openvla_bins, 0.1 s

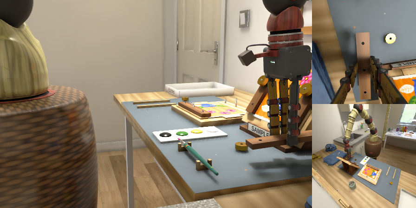R 273 60 624, 10 97 21, -14 -20 97, 31. Base. Camera 270, -1 -98 -21

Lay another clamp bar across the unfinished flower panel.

124 107 129 134 153 122 0 128 128 128
